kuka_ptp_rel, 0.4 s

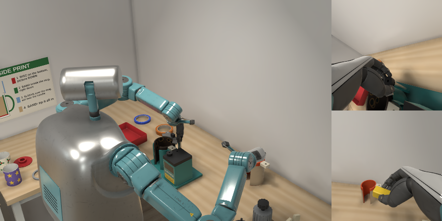R joints 26 61 -9 115 61 -52 55, 537 -301 242, 29 58 -76, 95 -25 17, 19, tips 15 29 124, 21 63 125, 4 63 125. L joints 97 19 -100 98 59 -102 126, 518 111 162, 1 0 -100, -68 -73 0, 22, tips 12 -27 124, 24 -64 125, 6 -65 125. Torso joints 324. Base. Camera -464 -1164 1172, 51 72 -47, 80 -60 -5

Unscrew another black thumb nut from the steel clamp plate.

R: PTP_REL {A1 0.08, A2 -0.02, A3 -0.03, A4 0.15, A5 -0.13, A6 -0.13, A7 0.16}
R: GRIP(3.9)
L: PTP_REL {A1 1.67, A2 8.73, A3 -2.06, A4 10.03, A5 -6.68, A6 14.42, A7 -19.37}
L: GRIP(30.2)
L: SET_thumb({thumb_x 0.0, thumb_y 5.1, thumb_z 0.2})
L: SET_index({index_x 0.1, index_y -3.8, index_z 0.1})
L: SET_middle({middle_x 0.0, middle_y -4.2, middle_z 0.4})
